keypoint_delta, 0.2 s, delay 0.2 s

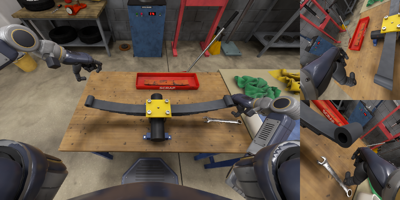R 432 541 305, 0 100 3, -26 -3 97, 30, tips 16 16 107, 16 78 107, 6 43 74, -10 40 66, -21 39 59. L -268 370 380, 0 100 0, -71 0 -70, 32, tips 15 -15 108, 15 -80 109, 6 -43 75, -10 -40 66, -21 -39 60. Base. Head 0 56. Camera 644, 0 83 56, 100 0 0

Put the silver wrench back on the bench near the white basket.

R504447482509498505490500487t500500500i500501501m500500500r500500499l500500500 L500500500496500496503500503t500500500i499500500m500500500r500500500l500500500 B500500500
